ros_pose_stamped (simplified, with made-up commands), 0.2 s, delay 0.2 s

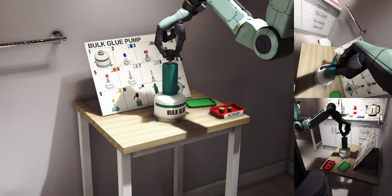R 552 112 254, 0 0 -100, 66 75 0, 19, tips 18 34 148, 32 73 150, 8 71 149, -13 51 68. Camera -647 963 607, 80 -50 -34, -53 -85 -1
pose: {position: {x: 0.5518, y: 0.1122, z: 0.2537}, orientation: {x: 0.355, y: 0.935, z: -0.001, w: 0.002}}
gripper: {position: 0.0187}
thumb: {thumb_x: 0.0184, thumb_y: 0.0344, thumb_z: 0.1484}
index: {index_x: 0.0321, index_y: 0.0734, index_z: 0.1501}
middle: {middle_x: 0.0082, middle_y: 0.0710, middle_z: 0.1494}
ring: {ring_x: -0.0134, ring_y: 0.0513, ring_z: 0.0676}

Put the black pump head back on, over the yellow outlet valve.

pose: {position: {x: 0.5519, y: 0.1122, z: 0.2513}, orientation: {x: 0.358, y: 0.934, z: 0.000, w: 0.003}}
gripper: {position: 0.0219}
thumb: {thumb_x: 0.0192, thumb_y: 0.0327, thumb_z: 0.1486}
index: {index_x: 0.0323, index_y: 0.0757, index_z: 0.1503}
middle: {middle_x: 0.0083, middle_y: 0.0733, middle_z: 0.1496}
ring: {ring_x: -0.0134, ring_y: 0.0511, ring_z: 0.0673}
